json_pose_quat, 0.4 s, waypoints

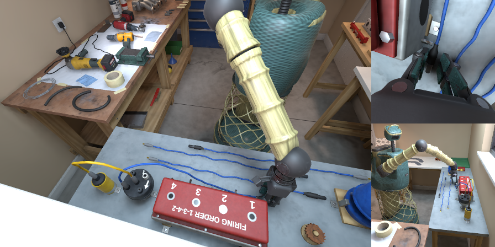R 757 224 846, 15 4 -99, -94 -29 -16, 30. Base. Camera 1038 97 1536, -49 -37 -79, -52 85 -8
{"arm": {"position": [0.757, 0.224, 0.846], "rotation": [0.063, -0.801, 0.593, -0.047], "gripper": 0.030}, "base": [0.000, 0.000, 0.000]}

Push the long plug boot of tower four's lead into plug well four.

{"arm": {"position": [0.739, 0.214, 0.843], "rotation": [0.063, -0.801, 0.593, -0.048]}}
